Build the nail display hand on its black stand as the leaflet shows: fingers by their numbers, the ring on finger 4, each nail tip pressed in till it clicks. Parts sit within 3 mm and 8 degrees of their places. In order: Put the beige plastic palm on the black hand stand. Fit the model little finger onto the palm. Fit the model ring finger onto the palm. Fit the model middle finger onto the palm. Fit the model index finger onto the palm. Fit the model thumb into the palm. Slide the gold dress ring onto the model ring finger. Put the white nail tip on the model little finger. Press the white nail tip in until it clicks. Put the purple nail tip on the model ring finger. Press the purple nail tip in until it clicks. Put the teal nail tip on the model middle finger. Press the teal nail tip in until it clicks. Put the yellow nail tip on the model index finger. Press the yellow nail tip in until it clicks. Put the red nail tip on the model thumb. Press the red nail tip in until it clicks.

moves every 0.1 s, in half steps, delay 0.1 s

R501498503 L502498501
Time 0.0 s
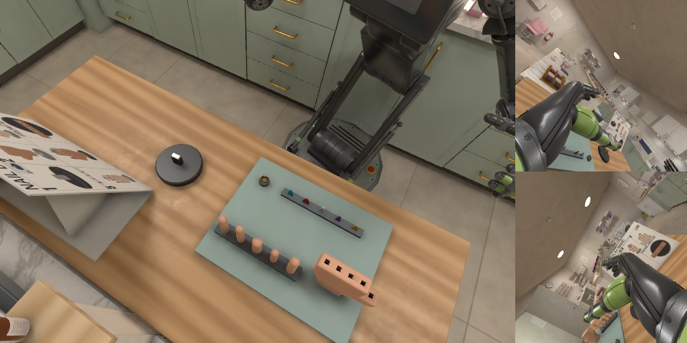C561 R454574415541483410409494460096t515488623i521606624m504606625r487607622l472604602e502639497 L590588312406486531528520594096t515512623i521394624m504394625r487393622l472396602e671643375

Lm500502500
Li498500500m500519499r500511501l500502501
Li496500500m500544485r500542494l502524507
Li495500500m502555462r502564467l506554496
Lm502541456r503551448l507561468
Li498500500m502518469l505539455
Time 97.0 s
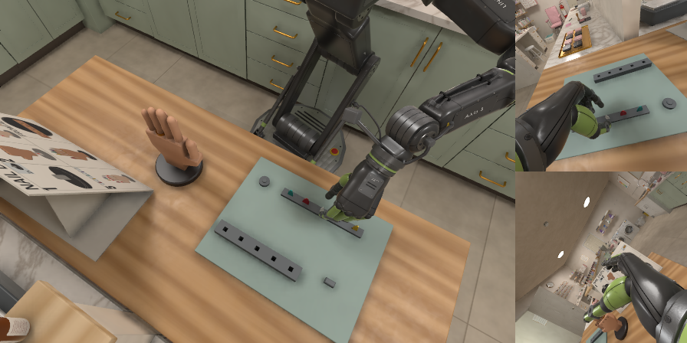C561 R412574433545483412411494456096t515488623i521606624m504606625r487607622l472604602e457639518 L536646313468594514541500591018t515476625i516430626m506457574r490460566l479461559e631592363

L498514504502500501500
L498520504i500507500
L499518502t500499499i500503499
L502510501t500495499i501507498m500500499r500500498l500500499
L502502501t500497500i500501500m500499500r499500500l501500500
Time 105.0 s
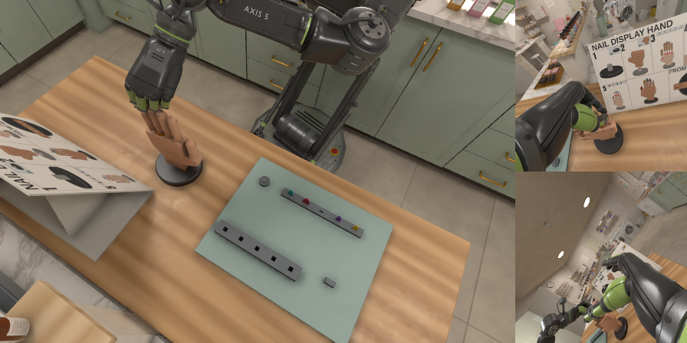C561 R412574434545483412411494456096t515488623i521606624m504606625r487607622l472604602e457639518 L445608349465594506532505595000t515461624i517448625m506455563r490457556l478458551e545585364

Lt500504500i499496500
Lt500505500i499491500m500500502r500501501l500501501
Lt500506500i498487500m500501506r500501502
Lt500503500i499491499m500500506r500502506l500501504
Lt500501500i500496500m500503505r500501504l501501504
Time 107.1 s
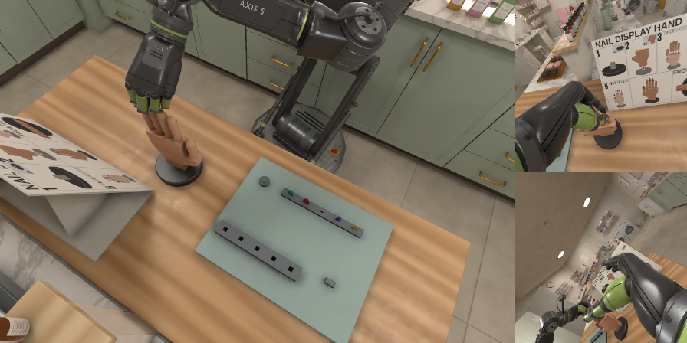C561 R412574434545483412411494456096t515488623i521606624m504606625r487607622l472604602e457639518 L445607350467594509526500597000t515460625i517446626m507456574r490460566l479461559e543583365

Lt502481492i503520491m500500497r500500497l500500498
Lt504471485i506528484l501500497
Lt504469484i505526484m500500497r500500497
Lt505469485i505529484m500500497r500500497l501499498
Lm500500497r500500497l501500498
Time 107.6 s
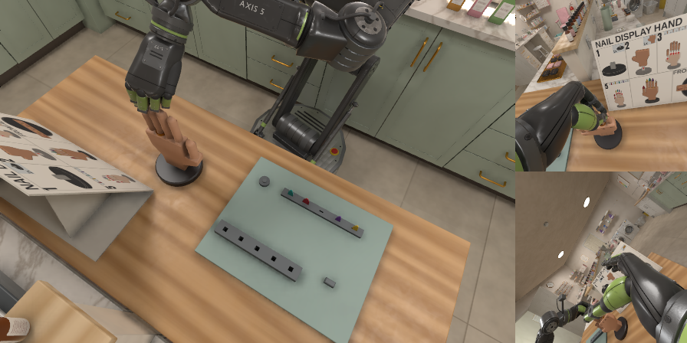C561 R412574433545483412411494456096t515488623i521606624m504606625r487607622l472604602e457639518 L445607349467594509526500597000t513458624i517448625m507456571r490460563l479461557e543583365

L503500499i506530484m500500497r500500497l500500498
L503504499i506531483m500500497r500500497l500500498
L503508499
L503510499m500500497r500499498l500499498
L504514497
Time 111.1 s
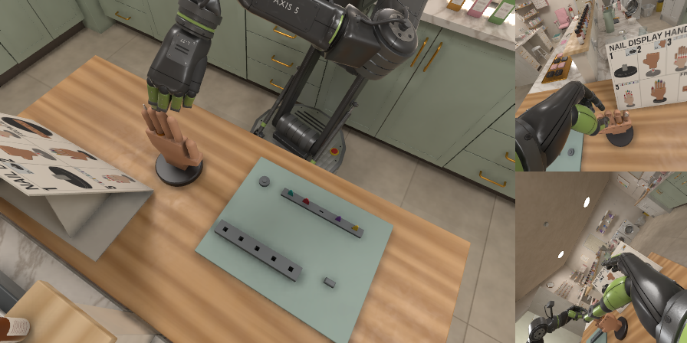C561 R412574434545483412411494456096t515488623i521606624m504606625r487607622l472604602e457639518 L459600343465593511528499596005t515468624i515438625m506457574r490460566l479460559e554582358

L600522461503504504500
L597528462503504504500
L596534461503506504500e606522486
L596536461503506504500
L596538461503504504500
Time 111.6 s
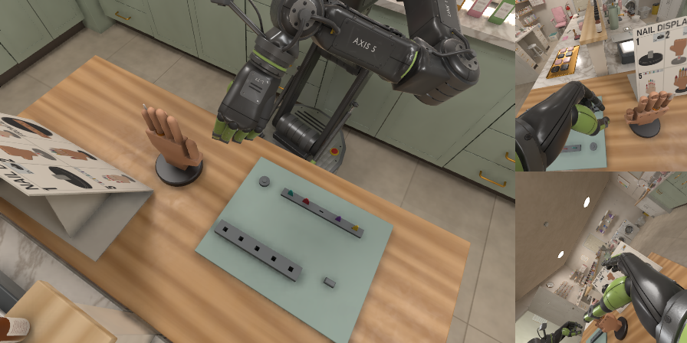C561 R412574433545483412411494456096t515488623i521606624m504606625r487607622l472604602e457639518 L485608333462591514532499595005t515468624i515438625m506457574r490460566l479461560e582590351

L595540463503504504500
L593542462501504503500
L593544462501504503500
L592546464503506504500
L592548464503506504500
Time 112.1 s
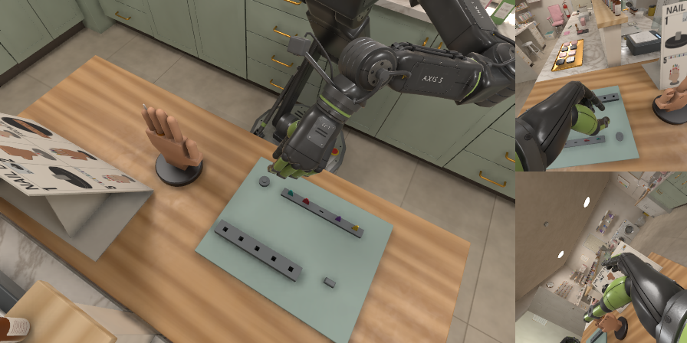C561 R412574433545483412411494456096t515488623i521606624m504606625r487607622l472604602e457639518 L510619322460590517536498593005t515468624i515438625m506457574r490460566l479461560e609594354

L590548463
L588552464501502503500
L584556467501502503500
L583558468501502503500
L575556471501504503500
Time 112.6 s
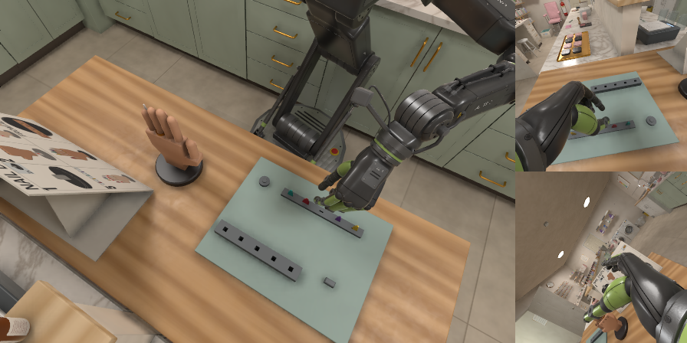C561 R413574433545483412411494456096t515488623i521606624m504606625r487607622l472604602e457639518 L533634313458588520539498592005t515468624i515438625m506457574r490460566l479461560e630592362

L565550475
L543538483
L521528492
L506516501
hold
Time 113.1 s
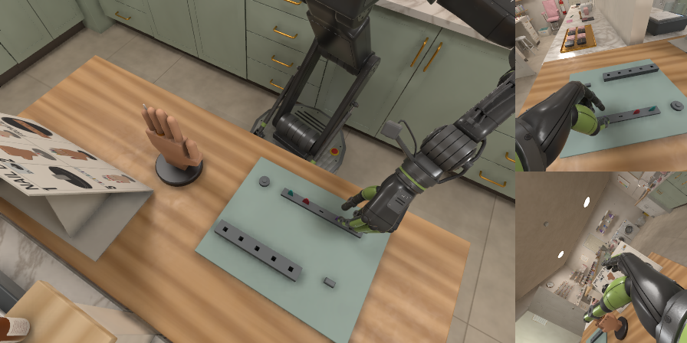C561 R413574433545483412411494456096t515488623i521606624m504606625r487607622l472604602e457639518 L545645307457588521540498592005t515468624i515438625m506457574r490460566l479461560e636589366

L500498504
L501498503
hold
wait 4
L497496505
hold
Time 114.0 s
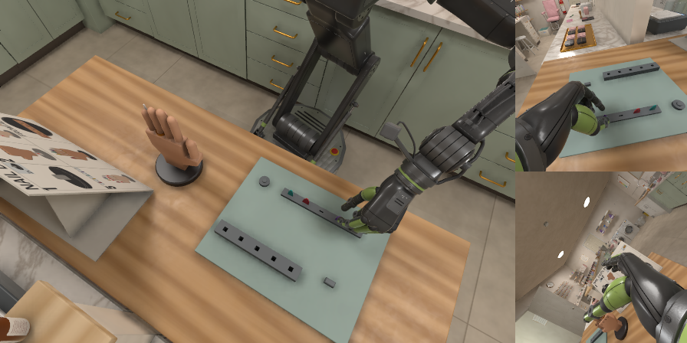C561 R413574433545483412411494456096t515488623i521606624m504606625r487607622l472604602e457639518 L545646308457588521540498592005t515468624i515438625m506457574r490460566l479461560e636590366

hold
hold
L500506500
L501516498500502500500
L500520500
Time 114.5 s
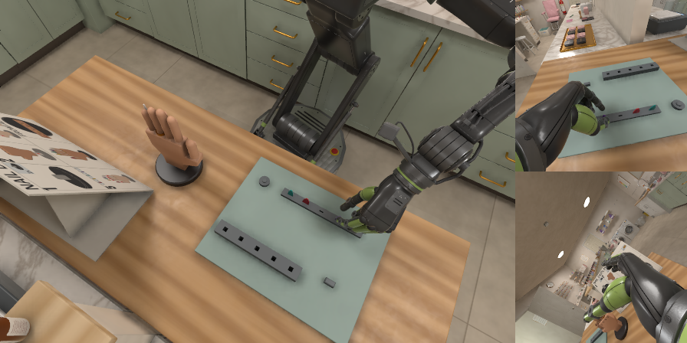C561 R413574433545483412411494456096t515488623i521606624m504606625r487607622l472604602e457639518 L545647308457588521540498592005t515468624i515438625m506457574r490460566l479461560e636590366

L499518502
L501510503
hold
hold
hold
Lt500496500i500505500
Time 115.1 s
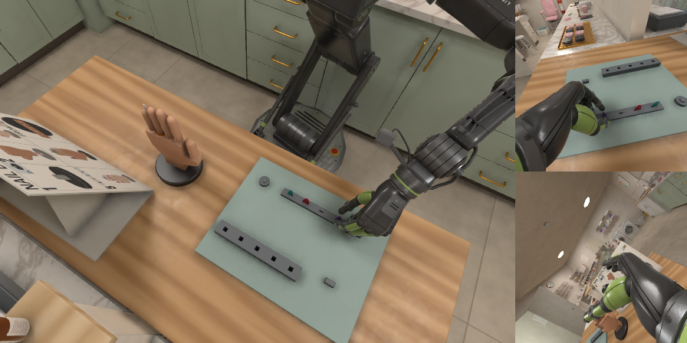C561 R413574433545483412411494456096t515488623i521606624m504606625r487607622l472604602e457639518 L545650308457588522541498591005t515468624i515438625m506457574r490460566l479461560e635591366

hold
Lt500496500i500505500
Lt500496500i501505500
Lt500496500i501505500
Lt500496500i501505500
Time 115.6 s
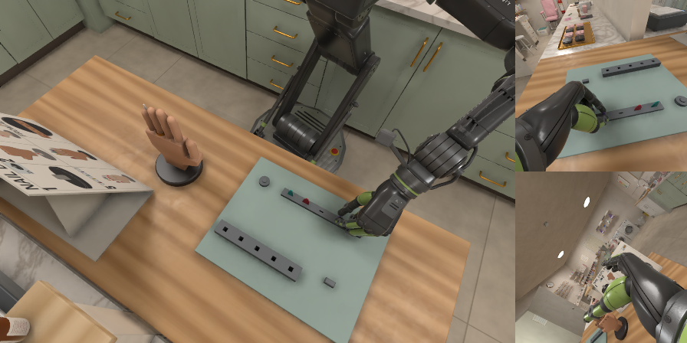C561 R413574433545483412411494456096t515488623i521606624m504606625r487607622l472604602e457639518 L545650308457588521541498591000t515463624i516445626m506457574r490460566l479461560e635591366

Lt500496500
Lt500498500i500503499
Lt501494498i501507497m500500498r500500498l500499498
Lt501492496i501509496m501500497r500500497l501500497
Lt501492497l501499497
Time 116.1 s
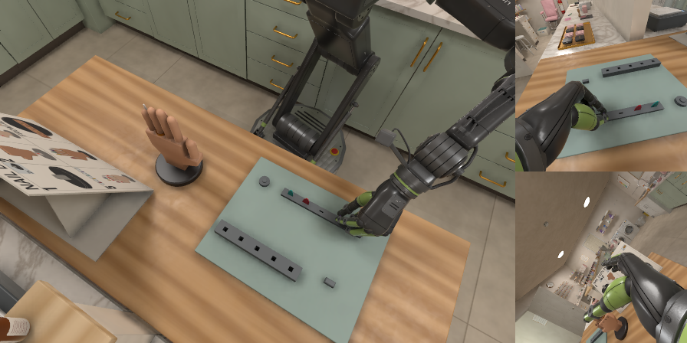C561 R413574433545483412411494456096t515488623i521606624m504606625r487607622l472604602e457639518 L545650308457588521541498591000t515461625i517448626m506456573r490460565l479461559e635591366

Lt501491497i502510497m500500497r500500497l501499497
Lm500500497r500500497
Lm500500497l500500498
Lm500500497r500500497l500500498
L499492502
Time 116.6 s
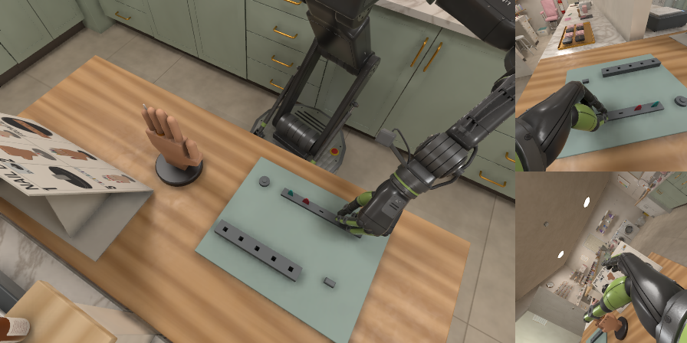C561 R413574433545483412411494456096t515488623i521606624m504606625r487607622l472604602e457639518 L545650308457588521541498591000t515460624i517448626m507456568r490460561l479460555e635591366

L499480502i501509497m500500497r500499497l500499498
L493466506
L480452510499498502500m500500497l500499498
L462440520m500499498r499499498
L443430527e482498487
